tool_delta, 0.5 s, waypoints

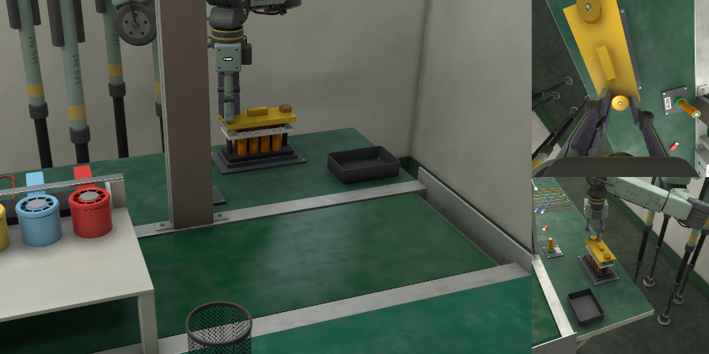R -74 510 1328, 0 100 0, 5 0 -100, 31. Camera 633, 0 45 89, 100 -1 0

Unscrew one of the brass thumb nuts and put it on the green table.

R499501500500500637500
